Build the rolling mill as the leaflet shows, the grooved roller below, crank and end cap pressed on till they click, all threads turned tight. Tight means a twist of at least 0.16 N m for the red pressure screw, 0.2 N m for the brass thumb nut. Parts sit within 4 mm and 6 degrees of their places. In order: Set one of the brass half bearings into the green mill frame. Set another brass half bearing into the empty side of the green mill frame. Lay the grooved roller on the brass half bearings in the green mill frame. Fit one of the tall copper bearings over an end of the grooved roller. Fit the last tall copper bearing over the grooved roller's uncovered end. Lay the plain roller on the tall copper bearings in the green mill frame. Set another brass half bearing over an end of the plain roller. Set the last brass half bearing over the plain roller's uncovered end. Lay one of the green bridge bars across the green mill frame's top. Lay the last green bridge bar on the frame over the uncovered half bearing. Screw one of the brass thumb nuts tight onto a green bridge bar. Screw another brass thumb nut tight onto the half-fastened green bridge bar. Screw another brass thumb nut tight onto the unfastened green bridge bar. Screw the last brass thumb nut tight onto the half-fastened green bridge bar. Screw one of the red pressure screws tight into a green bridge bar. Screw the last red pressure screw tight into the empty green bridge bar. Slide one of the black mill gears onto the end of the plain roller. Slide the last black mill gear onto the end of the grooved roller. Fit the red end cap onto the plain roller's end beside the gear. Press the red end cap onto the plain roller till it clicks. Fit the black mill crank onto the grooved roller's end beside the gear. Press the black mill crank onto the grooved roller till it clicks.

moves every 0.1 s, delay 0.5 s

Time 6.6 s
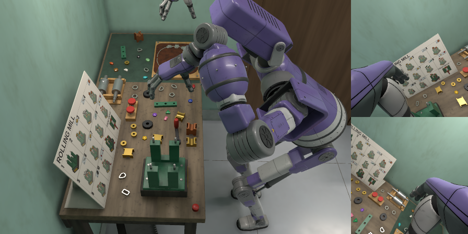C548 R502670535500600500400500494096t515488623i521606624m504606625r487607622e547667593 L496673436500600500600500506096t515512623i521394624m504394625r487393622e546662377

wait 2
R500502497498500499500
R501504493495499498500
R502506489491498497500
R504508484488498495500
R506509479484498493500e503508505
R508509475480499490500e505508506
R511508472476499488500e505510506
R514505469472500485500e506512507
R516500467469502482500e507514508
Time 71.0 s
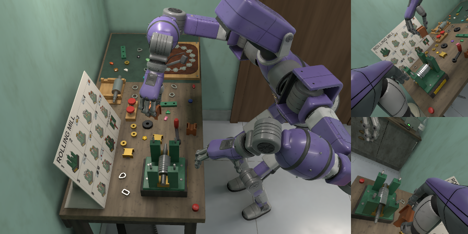C548 R482707445500600501466501406027t514526624i520569625m504569625r487568622e497680538 L532705389500600500594500467096t515512623i521394624m504394625r487393622e620689371

R503528476499493501500e512505476
R499518492 Le501499501
hold
R499499501
R500501501500500500500
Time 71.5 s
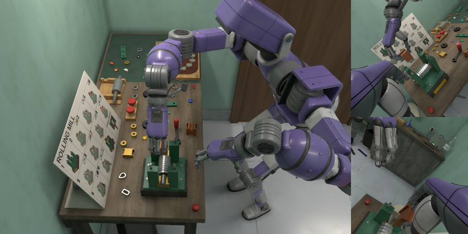C548 R489712409501600501497501400027t514526624i521569625m504569625r488568622e505681503 L532706389500600500594500467096t515512623i521394624m504394625r487393622e619689371

hold
hold
hold
R500500500500502500500
R500502499501503501500
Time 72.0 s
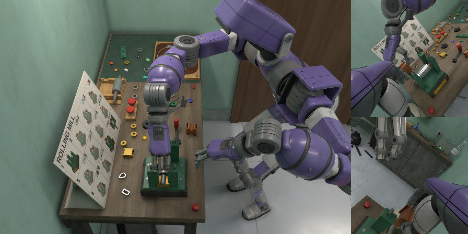C548 R490720403500600500503500400027t514526624i521569625m504569625r488568622e509682497 L532705389500600500594500466096t515512623i521394624m504394625r487393622e620689371

R500504500
R501505500500501500500
R500505500
R500505500
R500505500
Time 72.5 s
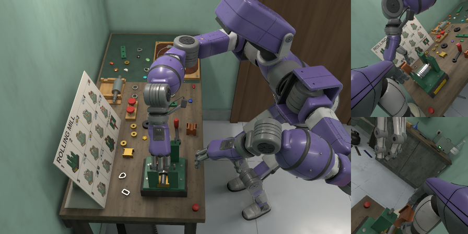C548 R490721403500600500502500400027t514526624i521569625m504569625r488568622e508683497 L532705389500600500594500467096t515512623i521394624m504394625r487393622e620689371

R500505500
hold
R500500501
hold
hold
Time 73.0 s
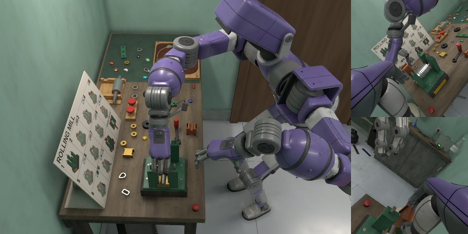C548 R490724403500600500500500400027t514526624i521569625m504569625r488568622e508684497 L532705389500600500594500467096t515512623i521394624m504394625r487393622e620689371

R500512500
R500525500
R500532500
R500529500
R500522500
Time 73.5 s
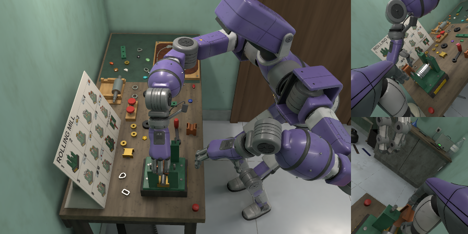C548 R490725403500600500500500400027t514526624i521569625m504569625r488568622e508685497 L532705389500600500594500467096t515512623i521394624m504394625r487393622e620689371

R500513500
R501505500
hold
hold
hold
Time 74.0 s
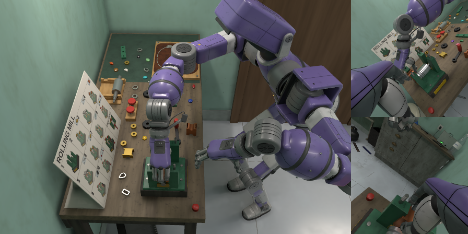C548 R490737403500600500500500400027t515526624i521569625m504569625r488568622e507691498 L532705389500600500594500467096t515512623i521394624m504394625r487393622e620689371

R500500500t501514496i500492498m500496498r500497499
Rt500501500i500499500m500499500r500499500
Rt500499500i500501500m500501500r500501500
Rt500499500i500502500m500502500r500502500
Rt500499500i500502500m500502500r500503500
Rt500498500i500503500m500503500r500503500
Rt500493500i500506500m500506500r500507500
Rt500494500i500504500m500505500
hold
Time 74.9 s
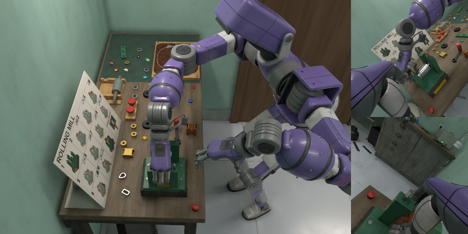C548 R490740403500600500500500400030t515524624i521570626m504569625r487569622e507694498 L532705389500600500594500467096t515512623i521394624m504394625r487393622e620689371

Rr500501499
R500493500
R500481500
R500466500
R500455500e504474497
R500452499
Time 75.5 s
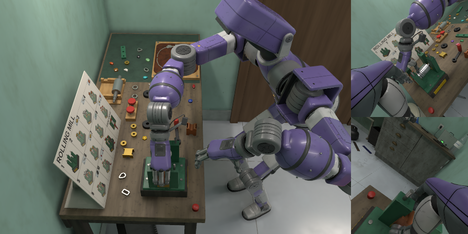C548 R490740403500600500500500400043t515518624i521576626m504576625r487577622e507694498 L532705389500600500594500467096t515512623i521394624m504394625r487393622e620689371

R500458500
R500472500
R500487500
hold
hold
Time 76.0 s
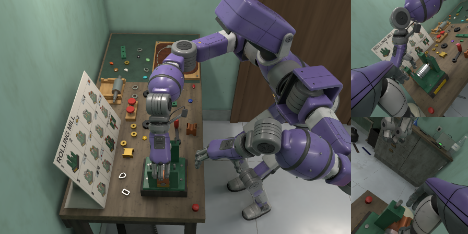C548 R490731403500600500500500400044t515517624i521576626m504576625r487577621e507687498 L532705389500600500594500467096t515512623i521394624m504394625r487393622e620689371

R500500500
B496502500
B485506501
B472511501
B465514501
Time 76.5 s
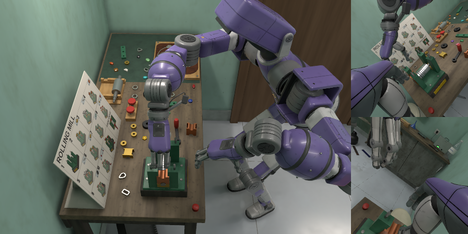C548 R490716403500600500500500400044t515517624i521576626m504576625r487577621e509681496 L532705389500600500594500467096t515512623i521394624m504394625r487393622e620689371

B469512501
L500500500 B483507501
hold
hold
hold
hold
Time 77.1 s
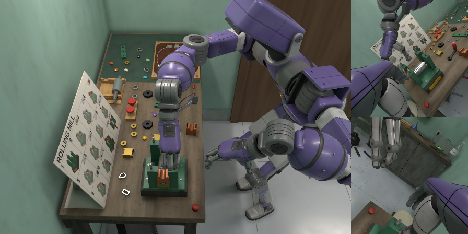C548 R501716402500600500500500400044t515517624i521576626m504576625r487577621e519681495 L542705389500600500594500467096t515512623i521394624m504394625r487393622e630689370

hold
hold
hold
hold
hold
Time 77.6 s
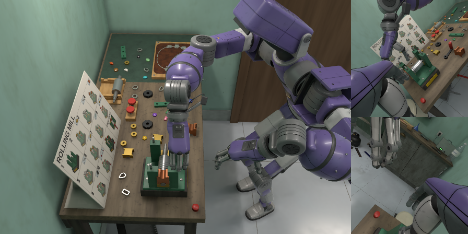C548 R505716402500600500500500400044t515517624i521576626m504576625r487577621e524681495 L547705388500600500594500467096t515512623i521394624m504394625r487393622e635689370

R502500513
R505501528
R506503545500501500500
R509505556500502500500e475500563
R510508562500502499500e480500568
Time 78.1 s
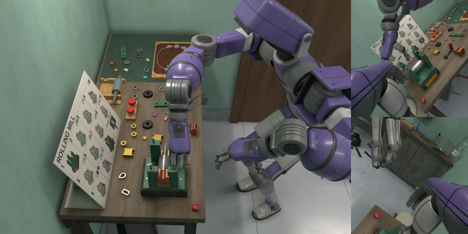C548 R505716402500600500501500400044t515517624i521576626m504576625r487577621e524681495 L547705388500600500594500467096t515512623i521394624m504394625r487393622e635689370

R511511564500502499500e486501567
R510515564501502499500
R510518563501503499500
R509523562
R509529560500502499500
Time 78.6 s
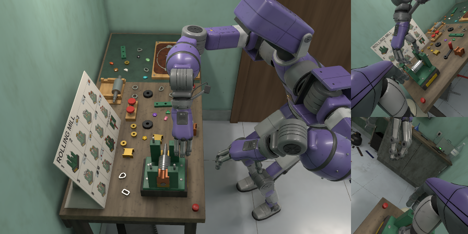C548 R508717418499600500499500400044t515517624i521576626m504576625r487577621e515681515 L547705388500600500594500467096t515512623i521394624m504394625r487393622e635689370

R509537555501502499500e512516557
R508542548501503499500
R506548538
R505552528501502500500
R502546517
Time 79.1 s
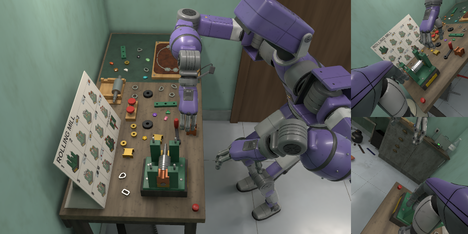C548 R513725451499600499495499400044t515517624i521576626m504576625r487577621e512685549 L547705388500600500594500467096t515512623i521394624m504394625r487393622e635689370

R501536508
R500521502
R500508500
hold
hold
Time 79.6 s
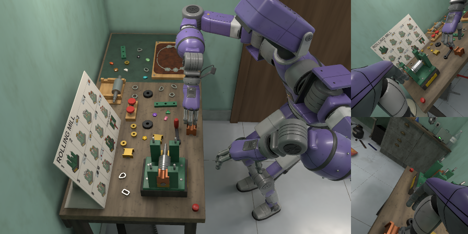C548 R517747473500600500491500400044t515517624i521576626m504576625r487577621e518696572 L547705388500600500594500467096t515512623i521394624m504394625r487393622e635688370

R500501500
R500503500500501499500
R500505500
R500506500
R500506500
R500506500
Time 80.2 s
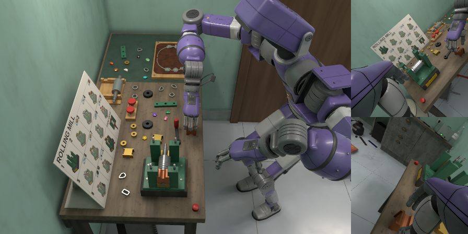C548 R517757475500600500490500400044t515517624i521576626m504576625r487577621e519701574 L547705388500600500594500467096t515512623i521394624m504394625r487393622e635688370

R500506500
R500506500
R500506500
R500506500
R500506500
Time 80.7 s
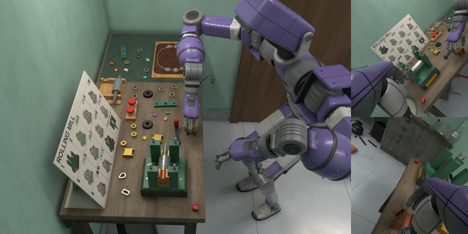C548 R517760475500600500490500401044t515517624i521576626m504576625r487577621e520702573 L547705388500600500594500467096t515512623i521394624m504394625r487393622e635688370

R500505500
R500504500
hold
hold
Rt500501500i500498500m500499500r500499500
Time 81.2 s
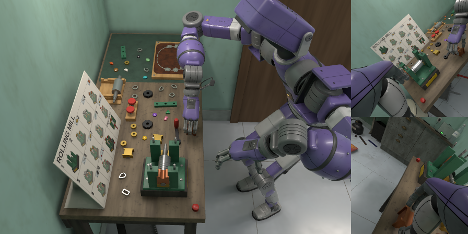C548 R518763476501600500490500401044t515517624i521576626m504576625r487577621e520703573 L547705388500600500594500467096t515512623i521394624m504394625r487393622e635688370

Rt500507500i500493500m500494500r500494500
Rt500512500i500489500m500488500r500488500
Rt500502500i500498500m500500501r500493500
Rt501509498i500495498m500499499r500495500
Rt502520494i500490496m500497498
Rt502527491i500485495m500493497r500496499
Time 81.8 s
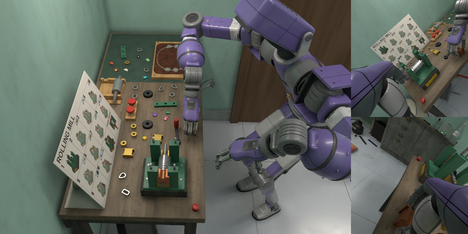C548 R518764476500600500490500401042t515518624i521575626m504576625r487576621e520704573 L547705388500600500594500467096t515512623i521394624m504394625r487393622e635688370

Rr501495499
Rt501525492i499483496m500494499
hold
hold
R499484498r500495499
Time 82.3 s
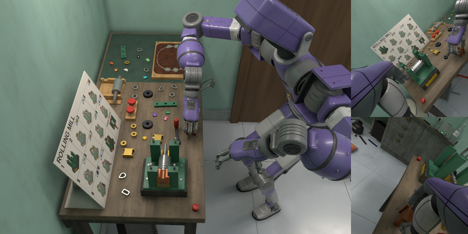C548 R518765476500600500490500401028t516526624i521569625m504569624r487568622e520704573 L547705388500600500594500467096t515512623i521394624m504394625r487393622e635688370

R497467495500499500500
R492449487e492474489
R488440478500497500500
R482436468500496500500
R478439461500496500500
R475445457500496500500
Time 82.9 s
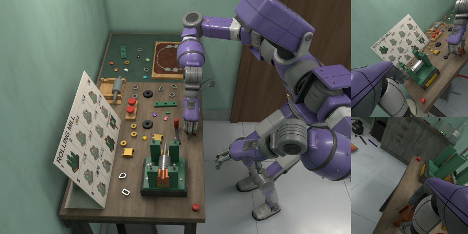C548 R517763475501600500489500401028t516526624i520568625m504568625r488567622e520704573 L547705388500600500594500467096t515512623i521394624m504394625r487393622e635688370

R473449453500496500500e491475449
R471456449500496501500
R470464447499497501500
R473482452500498501500
R477497461499499501500
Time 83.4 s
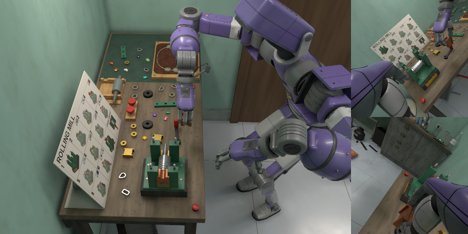C548 R510734463501600500495500400028t516526624i520568625m504568625r487567622e514691561 L547705388500600500594500467096t515512623i521394624m504394625r487393622e635688370

R484514475499499501500
R490522487
R495518495500500501500t500526492i500484495m501495498r501494498
hold
hold
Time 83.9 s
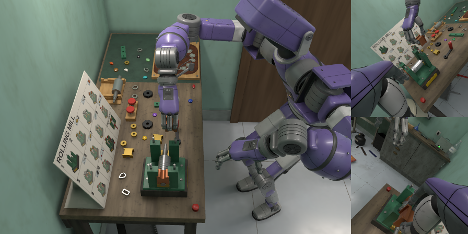C548 R497715440501600500501500400028t516526624i520568625m504568625r487567622e511682531 L547705388500600500594500467096t515512623i521394624m504394625r487393622e636687370

R500499501
hold
hold
R500500500
R500502501501501500500
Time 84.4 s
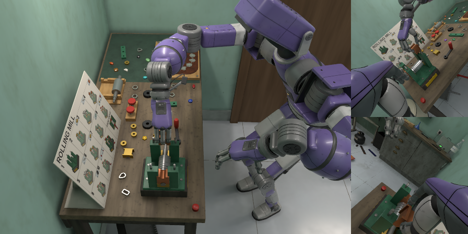C548 R491721430500600500503500400028t516525624i521568625m504568625r488567622e512686522 L547705388500600500594500467096t515512623i521394624m504394625r487393622e636687370

R499503501
R500504500
R500505500
R500505500
R500505500e500500502
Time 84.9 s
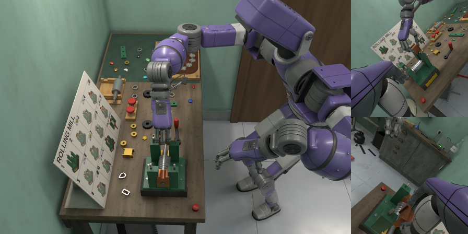C548 R491721430500600500502500400028t516525624i521568625m504568625r488567622e512686522 L547705388500600500594500467096t515512623i521394624m504394625r487393622e636687370

R500504500e500499502
hold
hold
hold
hold
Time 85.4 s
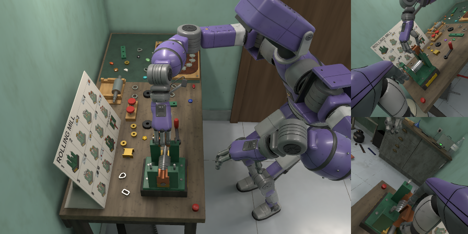C548 R491724430500600501502501400028t516525624i521568625m504568625r488567622e512687522 L547705388500600500594500467096t515512623i521394624m504394625r487393622e636688370

R500512500t499526491r500495498
R500525500
R500533500500500499500
R500529500
R500522500
R500514501
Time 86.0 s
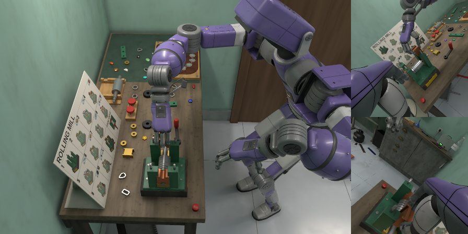C548 R491725430500600501502501400028t516525624i521568625m504568625r488567622e512687523 L547705388500600500594500467096t515512623i521394624m504394625r487393622e635688370

R500505500
hold
hold
hold
R500501500t500520494i500489497m500496498r500497499
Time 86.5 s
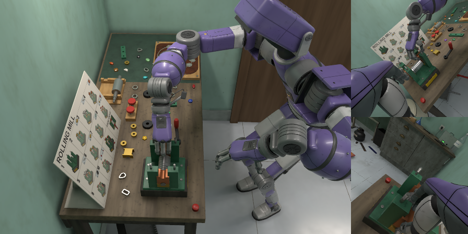C548 R491739430501600501502501400028t515525624i521568625m504568625r487567621e512695523 L547705388500600500594500467096t515512623i521394624m504394625r487393622e635688370

Rt500507498i500496499m500499499r500499500
Rt500499500i500501500m500501500r500501500
Rt500499500i500501500m500501500r500501500
Rt500499500i500502500m500502500r500502500
Rt500498500i500502500m500503500r500503500
Rt500494500i500505500m500506501r500506500
Rt500494500i500505500r500507500
Ri500504500
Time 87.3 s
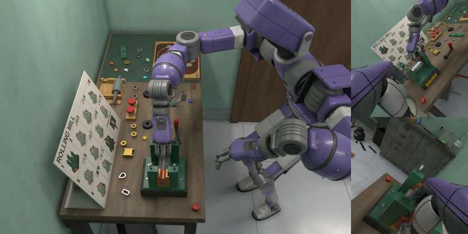C548 R491741430501600501502501400031t515523624i521570625m504569624r487568621e512696523 L547705388500600500594500467096t515512623i521394624m504394625r487393622e635688370

Rt500499500m500502500
R500498500m500502500
R500487500e500490501
R500473500e500482500
R500459500
R500453500
